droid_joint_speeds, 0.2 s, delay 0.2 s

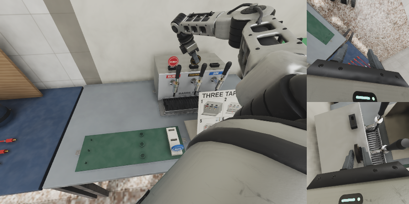R joints 100 63 -116 56 73 -95 -62, 410 -639 1016, -32 -46 -82, -82 57 0, 24. L joints 117 78 -89 121 110 -110 46, 320 329 1159, 1 0 -100, 0 100 0, 61. Torso joints 468. Base. Head -42 47. Camera 100 -53 1341, 51 -45 -73, -66 -75 0

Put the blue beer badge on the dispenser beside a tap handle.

[0.45, 0.03, 0.14, 0.09, -0.19, -0.51, -0.21, 0.78, 0.00, 0.00, 0.00, 0.00, 0.00, 0.00, 0.00, 0.45, 0.000, 0.000, 0.000, 0.00, 0.00, 0.00]
